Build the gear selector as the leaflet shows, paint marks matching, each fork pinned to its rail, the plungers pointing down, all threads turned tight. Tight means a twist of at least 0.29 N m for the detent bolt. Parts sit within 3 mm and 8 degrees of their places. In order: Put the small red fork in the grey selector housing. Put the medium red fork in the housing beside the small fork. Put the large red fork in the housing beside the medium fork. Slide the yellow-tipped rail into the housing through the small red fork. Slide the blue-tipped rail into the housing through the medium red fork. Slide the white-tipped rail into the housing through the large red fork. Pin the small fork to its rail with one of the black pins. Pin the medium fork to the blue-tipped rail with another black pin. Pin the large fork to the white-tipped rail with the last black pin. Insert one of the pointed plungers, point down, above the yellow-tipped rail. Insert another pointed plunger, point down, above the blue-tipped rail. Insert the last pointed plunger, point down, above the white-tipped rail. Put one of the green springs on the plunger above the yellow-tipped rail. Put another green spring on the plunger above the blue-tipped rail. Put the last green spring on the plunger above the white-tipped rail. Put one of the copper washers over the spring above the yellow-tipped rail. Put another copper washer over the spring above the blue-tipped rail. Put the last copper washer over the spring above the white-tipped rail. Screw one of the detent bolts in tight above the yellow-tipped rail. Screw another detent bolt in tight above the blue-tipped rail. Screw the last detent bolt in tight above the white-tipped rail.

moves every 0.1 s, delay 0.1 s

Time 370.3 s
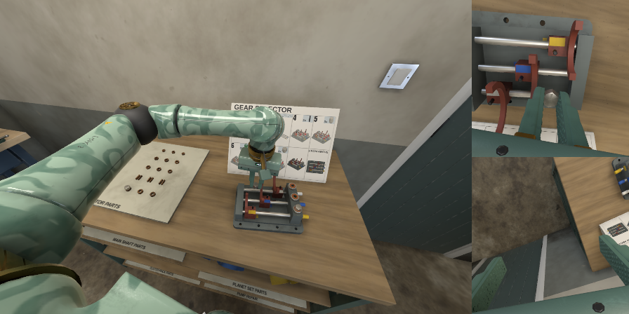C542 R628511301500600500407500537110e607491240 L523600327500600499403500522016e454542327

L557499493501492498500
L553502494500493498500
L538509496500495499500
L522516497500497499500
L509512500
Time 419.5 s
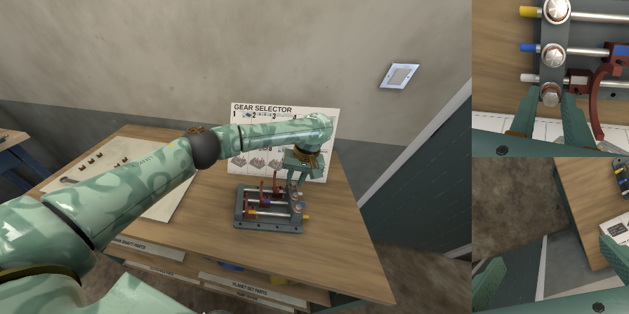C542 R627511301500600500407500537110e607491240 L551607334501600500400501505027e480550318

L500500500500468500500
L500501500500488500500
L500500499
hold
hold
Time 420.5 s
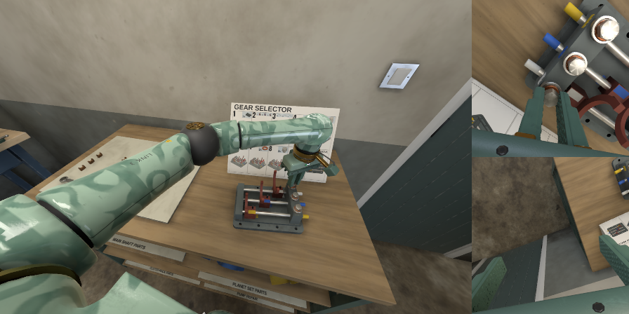C542 R627511301500600500407500537110e607491240 L551607335501600500406501467016e480549318

L500500500500522500500
L500500500500543500500
L500500500500553500500
L500500499500554500500
L500500499500554500500
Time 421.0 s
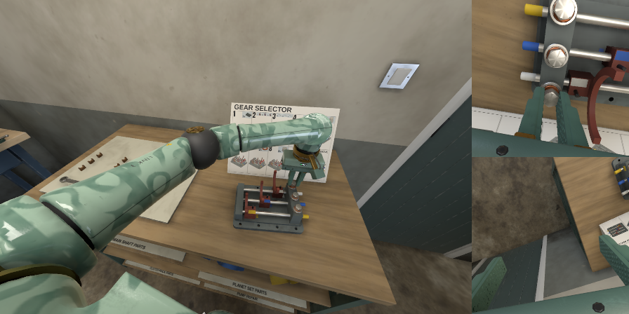C542 R627511301500600500407500537110e607491240 L551607335501600500407502537016e480552318

L499500499500555501500
L499500500501555501500
L499500500501554500500
L499500500500554500500
L499500500500555501500
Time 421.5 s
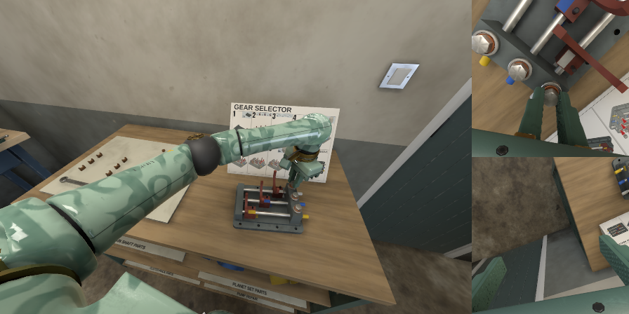C542 R627511301500600500407500537110e607491240 L551607335501600499482501598016e480556316

L499500500501555500500
L499500500501555500500
L499500500501554500500
L499500500501554500500
L500500500501554501500
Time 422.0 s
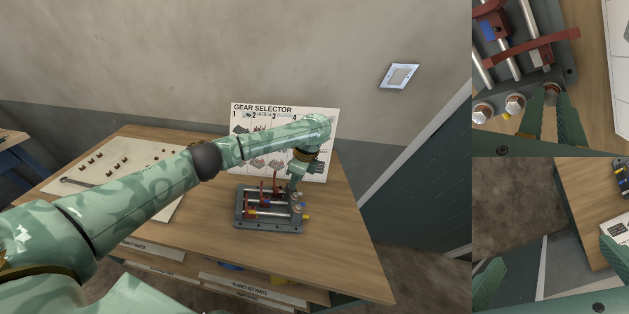C542 R627511301500600500407500537110e607491240 L551607334501600499573499568016e481560315

L500500500501555500500
L500500500501555500500
L500500500500554500500
L500500500500554500500
L500499500501555500500
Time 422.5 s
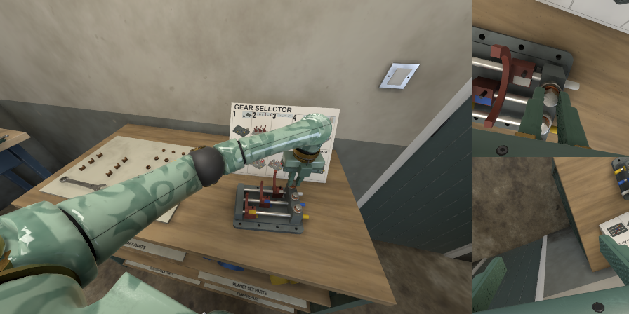C542 R627510301500600500407500537110e607491241 L551607335501600499597499474016e482562314

L500499500501555500500
L500499500500555500500
L500499500500554500500
L500499500501554500500
L500499500500555500500
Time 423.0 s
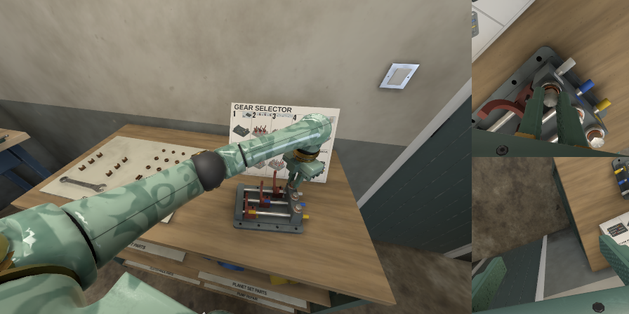C542 R627511301500600500407500537110e607491240 L551607335501600500530499405016e483564312

L500499499500551500500
L500499499500532500500
L500499499500512500500
hold
hold
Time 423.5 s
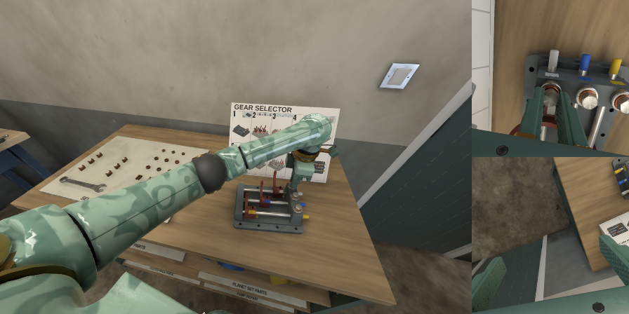C542 R627511301500600500407500537110e607491240 L551607334501600499481500402016e483565311

hold
hold
L500499499500500500511
hold
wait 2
L500500500500488500500
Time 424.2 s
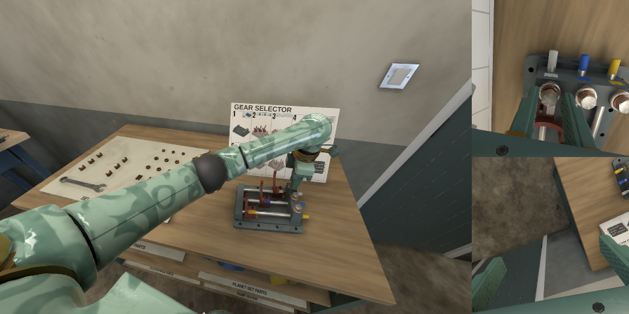C542 R627511301500600500407500537110e607491240 L551607334501600499481500402027e483565312

L500500500500466500500
L499499500500451500500
L499499500500446500500
L500499500500445499500
L500500500500446500500
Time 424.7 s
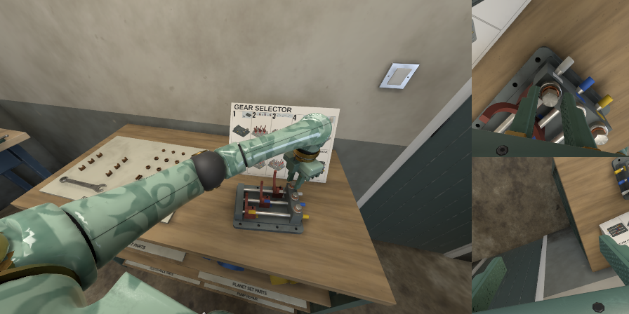C542 R627511301500600500407500537110e607491240 L551607335501600499559499419027e483563313

L500500499500446500500
L500499499500446500500
L499499500500445500500
L499499500500445500500
L499499500500445500500
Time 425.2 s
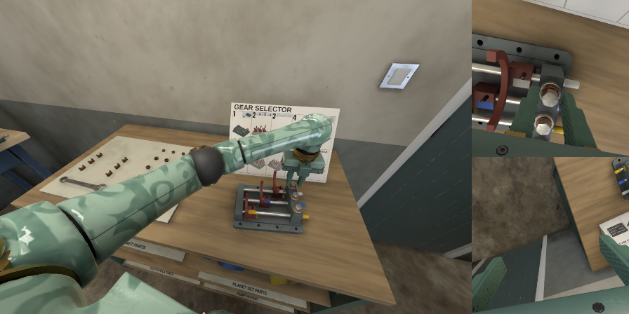C542 R627511301500600500407500537110e607491240 L551607335501600500600499507027e482561314

L500499500500446500500
L500499499500446500500
L500500499500446500500
L499500500500446499500
L499499500500445499500e498498502
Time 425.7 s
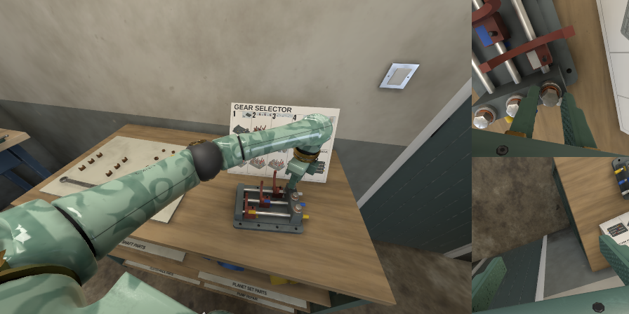C542 R627511301500600500407500537110e607491240 L551607335501600500548499588027e481558316

L499499499499445500500
L500499499499446500500
L500499500500446500500
L500499500500445500500
L499499500500445500500
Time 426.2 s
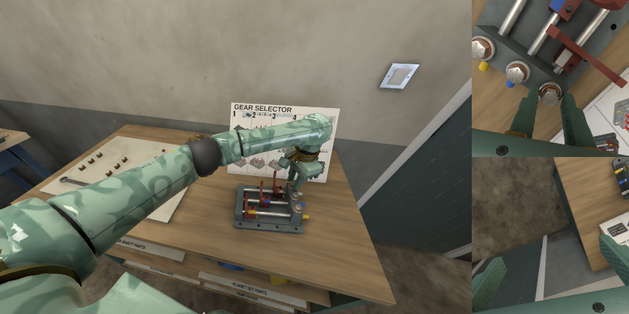C542 R627511301500600500407500537110e607491240 L551607335501600500451501587027e481555316

L499499500500446499500
L500499499500446499500
L500500499500446500500
L500499499500445500500
L500499499499446499500
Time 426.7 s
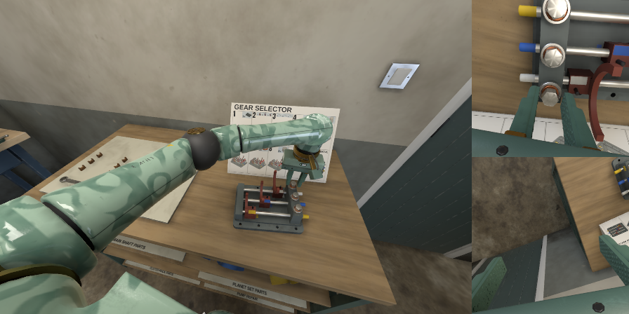C542 R627511301500600500407500537110e607491240 L551607334501600500400501505027e480551318

L500500500499458499500
L499500500500479500500
hold
hold
L500500500
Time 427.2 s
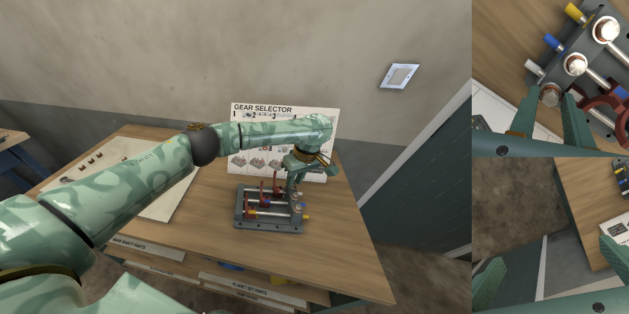C542 R627511301500600500407500537110e607491240 L551607335501600500406501467027e480550318

L500501500500500500473
hold
hold
hold
L500499499500512500500
L500499499500534500500
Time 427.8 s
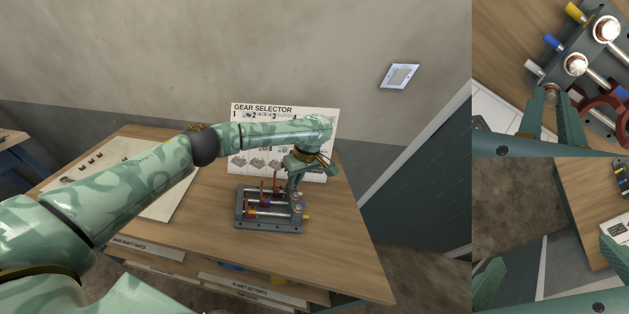C542 R627511301500600500407500537110e607491240 L551607335501600500405501468016e480550318

L500499499500549500500
L500499499500554500500
L500499499500555500500
L500499499500555500500
L499499499500554500500
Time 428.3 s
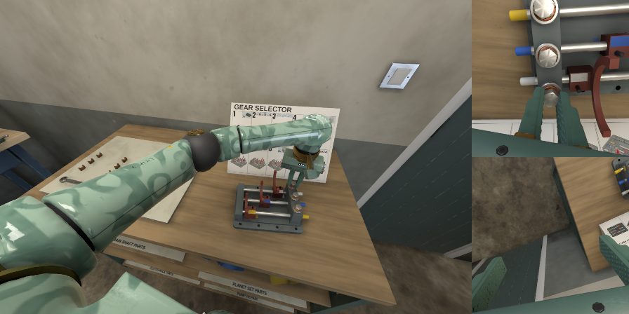C542 R627511301500600500407500537110e607491240 L551607334501600500417501556016e480554317

L499499499500554500500
L499499499500554500500
L499499499500554500500
L499499500501555500500
L499499500501555500500
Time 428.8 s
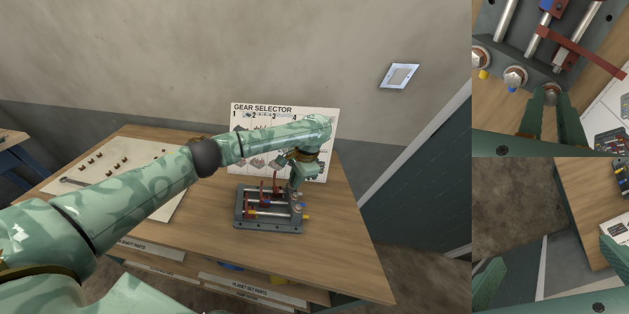C542 R627511301500600500407500537110e607491240 L551607334501600499502501600016e481558316

L499499500501555500500
L499499500501554500500
L499499500501554500500
L499499500501554500500
L499499500501555500500
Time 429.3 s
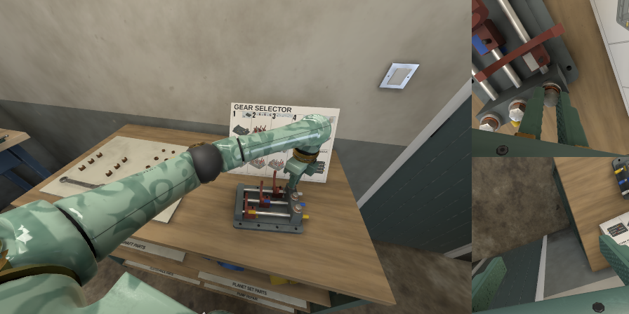C542 R627511301500600500407500537110e607491240 L551607334501600499586499552016e481561314

L500499500501555500500
L500499500501554500500
L500499500501554500500
L500499500501555500500
L500499500501555500500
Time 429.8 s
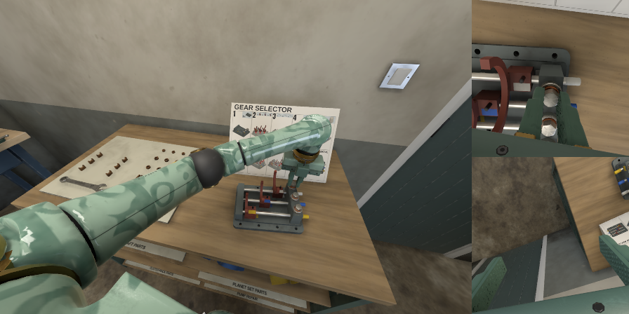C542 R627511301500600500407500537110e607491240 L551607334501600499589499455016e482563313

L500499500501554500500
L500499500500554500500
L500499500500555500500
L500499500500555500500
L501499500500542500500
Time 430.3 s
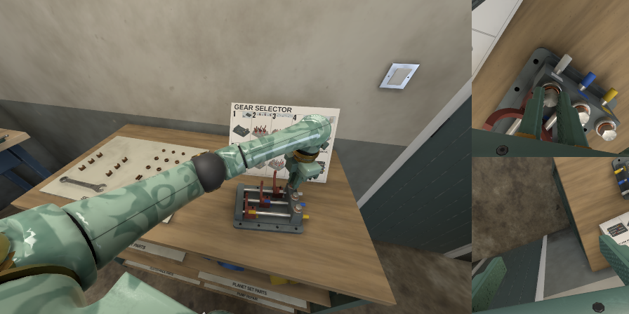C542 R627511301500600500407500537110e607491240 L551608335501600499509499400016e483565312

L501499499500521500500
hold
hold
hold
L500499499500500500511
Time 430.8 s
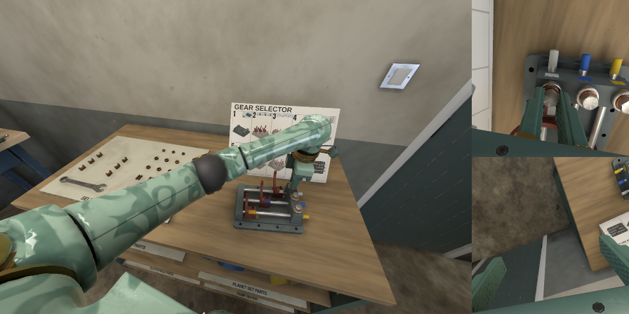C542 R627511301500600500407500537110e607491240 L551608335501600499481500402016e484565311

hold
L500499500500499500500
hold
L500500500500488500500
L499500499500467500500
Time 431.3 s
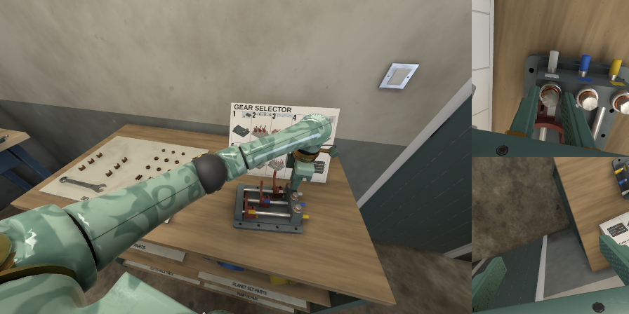C542 R627511301500600500407500537110e607491240 L551607335501600499483500402027e484565311

L499500499500451500500
L500499500500446500500
L500499500500445500500
L500499499500445500500
L499499499500446499500
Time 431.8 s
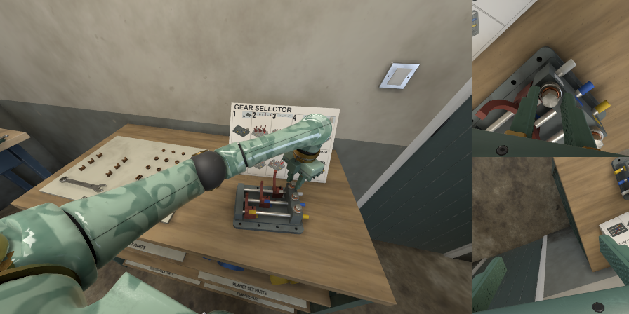C542 R627511301500600500407500537110e607491240 L551607335501600499567499426027e483563313

L499499500500446500500
L500500500500445500500
L500500499500445500500
L499499499500446500500
L499499500500446500500
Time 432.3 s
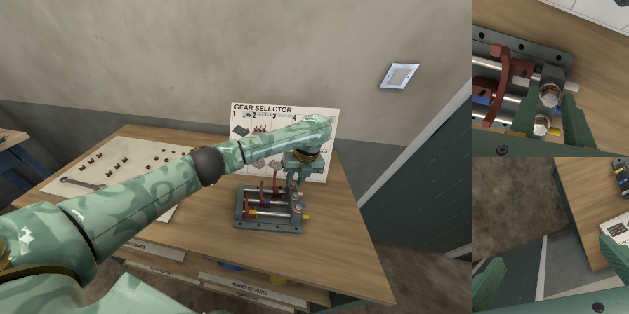C542 R627511301500600500407500537110e607491240 L551608334501600500599499517027e481561314

L500499500500445500500
L500499500500445500500
L500499500500446500500
L500499499500446499500
L499500499500445499500
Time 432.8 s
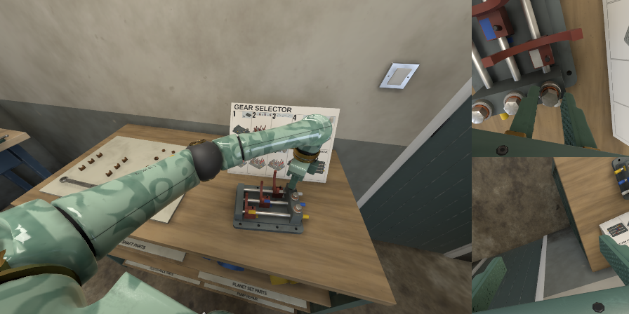C542 R627511301500600500407500537110e607491240 L551607335501600500539500592027e481558316

L499500500499445500500
L500499500499446500500
L500499499500446500500e499497501
L499499500500445500500
L499499500500445499500
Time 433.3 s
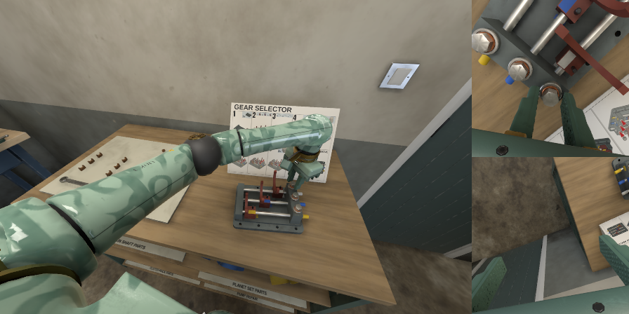C542 R627511301500600500407500537110e607491240 L551607334501600500443501582027e480555317

L500499500500446499500
L500499499500446500500
L500499499499446500500
L500499499500446499500
L499500500500457500500
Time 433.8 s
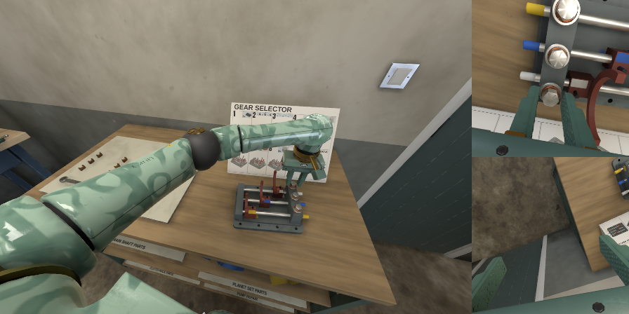C542 R627510301500600500407500537110e607490240 L551607335501600500400501496027e480551318

L499500500500479500500
hold
hold
L500500499500500500500
L500500499500500500473
hold
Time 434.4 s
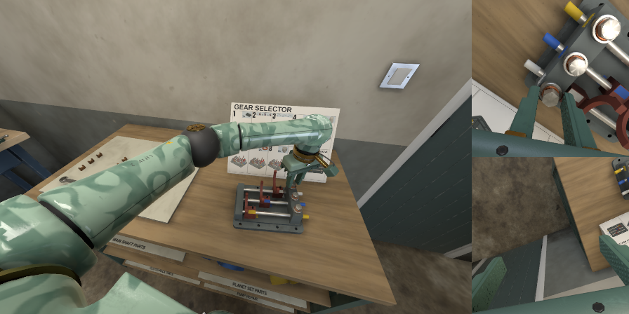C542 R627510301500600500407500537110e607490240 L551608334501600500405501467027e480550318

hold
hold
L500499500500512500500
L500500500500533500500
L500500500500549500500
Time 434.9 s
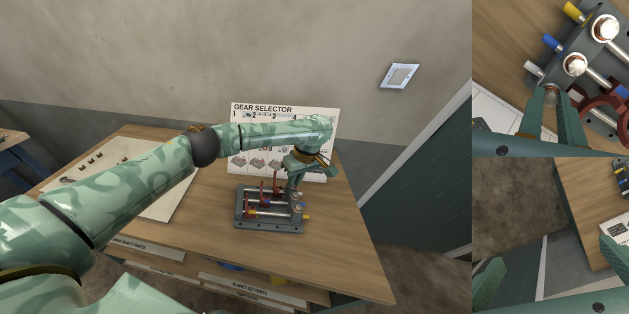C542 R627510301500600500407500537110e607490240 L551608334501600500404501474016e480551318

L500500500500554500500
L500500500500554500500
L500500500500554500500
L500500500500554500500
L500500500500554500500
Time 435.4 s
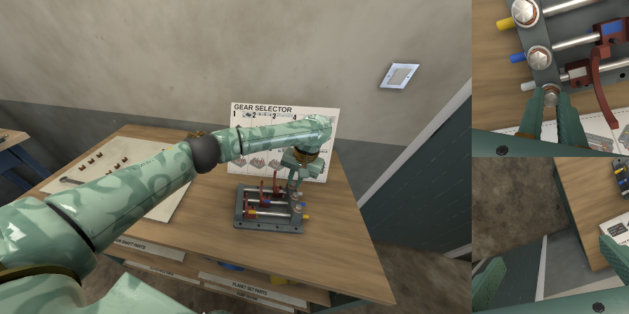C542 R627510301500600500407500537110e607490240 L551608335501600500429501571016e480555317

L500500500500555500500
L499500500500555500500
L499500500501554500500
L500499500501554500500
L500499500501554500500
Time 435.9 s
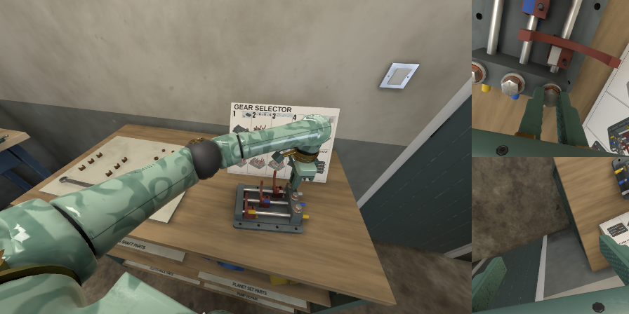C542 R627510301500600500407500537110e607490240 L551608334501600499522500598016e481559315

L500499500501554500500
L500499500501554500500
L500499500501555500500
L500499500501555500500
L500499500501555500500
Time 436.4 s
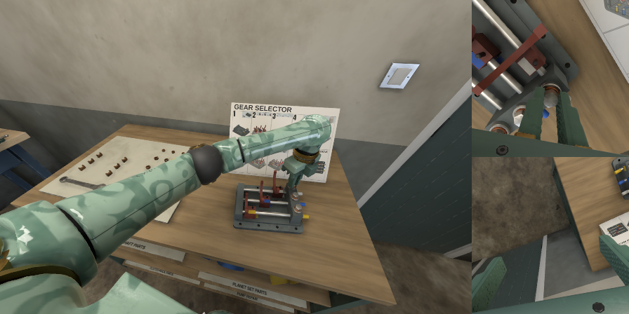C542 R627510301500600500407500537110e607490240 L551608334501600499594499534016e482561314

L500499500501554500500
L500499500501554500500
L500499500501554500500
L500499500500555500500
L500499500500555500500
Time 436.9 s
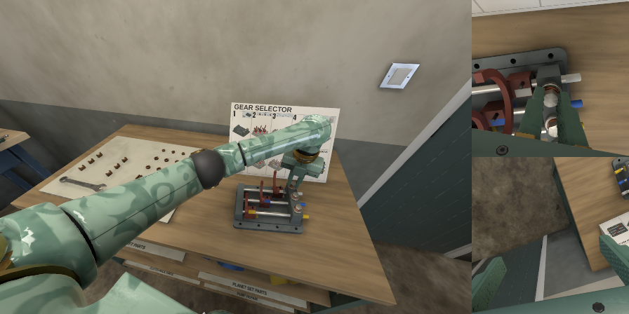C542 R627510301500600500407500537110e607490240 L551608334501600499585499447016e482563313

L500499500500555500500
L500499500501554500500
L500499499501554500500
L500499499500542500500
L500499499500521500500
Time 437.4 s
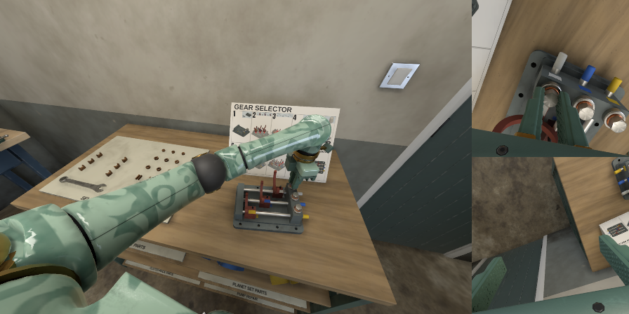C542 R627510301500600500407500537110e607490240 L551608334501600500492500400016e483566311

hold
hold
L500499499500500500511
hold
hold
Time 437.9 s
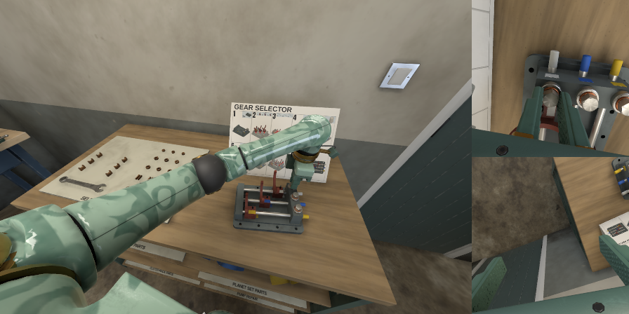C542 R627510301500600500407500537110e607490240 L551608334501600500482500402027e483566311

hold
L500500500500496500500
L500500500500477500500
L499499500500457500500
L499499500500448500500
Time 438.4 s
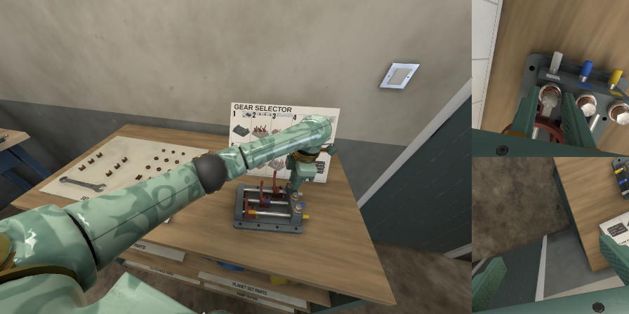C542 R627510301500600500407500537110e607490240 L551608335501600500514499401027e483565312

L500499500500446500500
L500499500500445500500
L500499499500445499500
L499500499500446500500
L499500500500446500500
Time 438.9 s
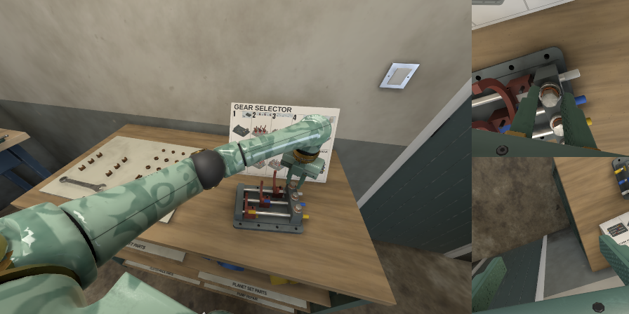C542 R627510301500600500407500537110e607490240 L551608334501600499591499459027e482563313

L500499500500446500500
L500499499500446500500
L499499499500445500500
L499499500500445500500
L500499500500445499500
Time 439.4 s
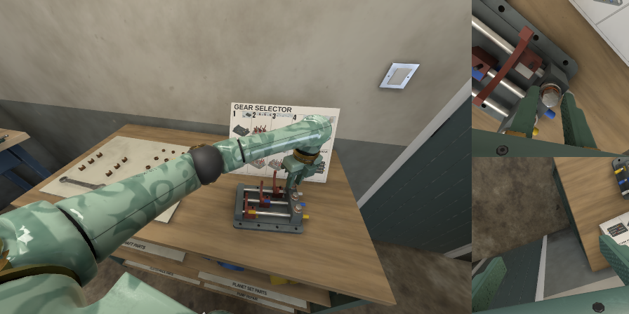C542 R627510301500600500407500537110e607490240 L551608335501600500584499555027e481560315

L500500500500446499500
L500500499500446500500
L499499500499445500500
L499499499499445500500
L499499500500446500500
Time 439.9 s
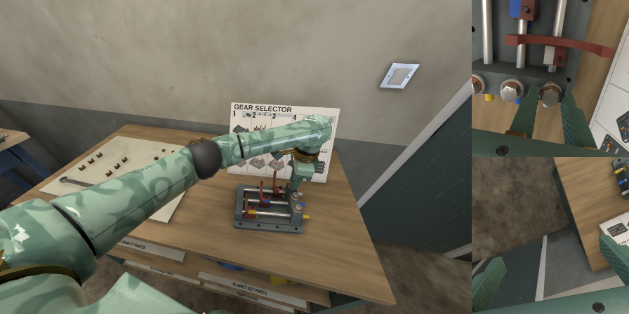C542 R627510301500600500407500537110e607490240 L551608334501600500498500600027e480557316

L500499500500446500500
L500499500500445499500
L500499499500445499500
L499499499500446500500e499497501
L499499499499446500500
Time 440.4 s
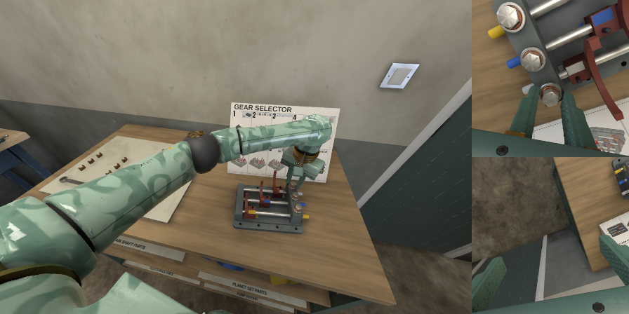C542 R627510301500600500407500537110e607490240 L551607334501600500415501552027e480554317

L500500500499446499500
L500499500500446499500
L500499499500449500500
L500500499500467500500
hold
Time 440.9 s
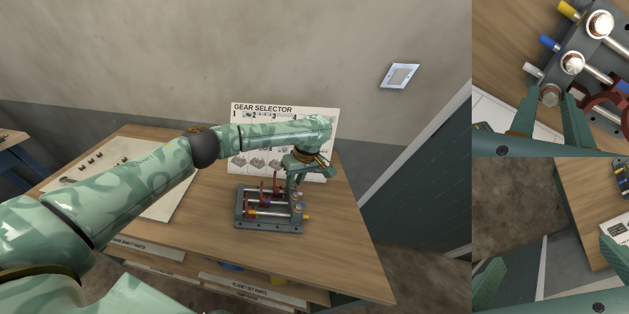C542 R627510301500600500407500537110e607490240 L551608334501600500405501468027e480551318

L499500500
hold
L500500500500500500473
hold
hold
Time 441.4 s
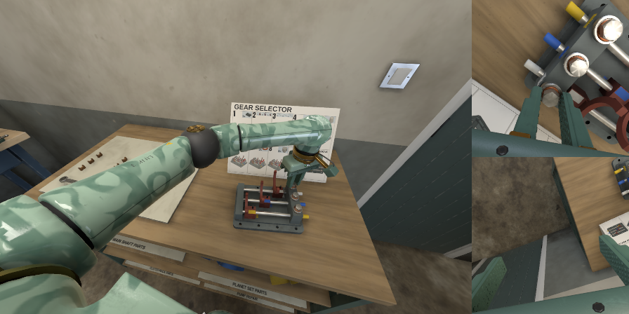C542 R627510301500600500407500537110e607490240 L551608335501600500406501466016e480551318

hold
L500499499500512500500
L500499499500533500500
L500499499500547500500
L500499499500552500500
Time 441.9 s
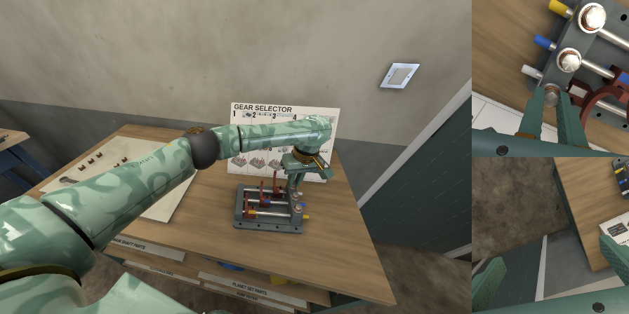C542 R627510301500600500407500537110e607490240 L551608334501600500400501506016e480553317

L500499499500553500500
L500499499500553500500
L499499499500553500500
L499499499500553500500
L499499499501552500500
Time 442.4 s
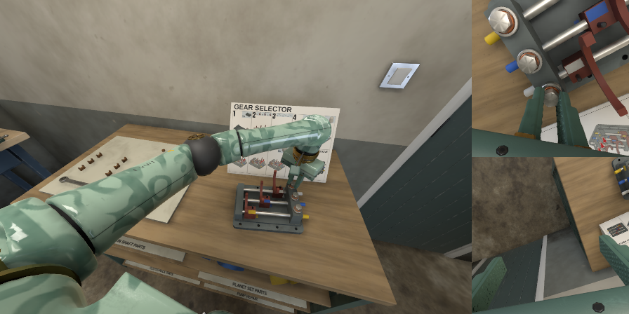C542 R627510301500600500407500537110e607490240 L551608334501600499449501586016e480556316

L499499499501553500500
L499499499501553501500
L499499500500552501500
L499499500500552500500
L499499500501553500500
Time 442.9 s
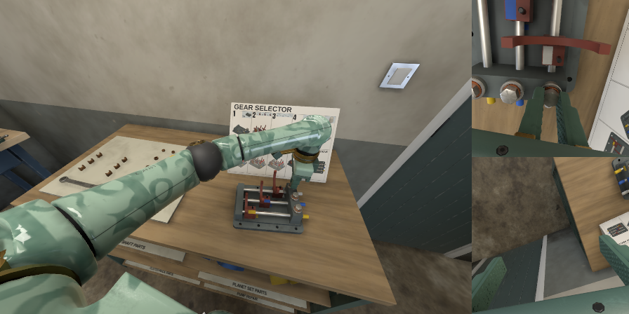C542 R627510301500600500407500537110e607490241 L551608334501600499542500591016e481559315

L499499500501553500500
L499499500501553500500
L499499500501553500500
L499499500501552500500
L500499500501552500500
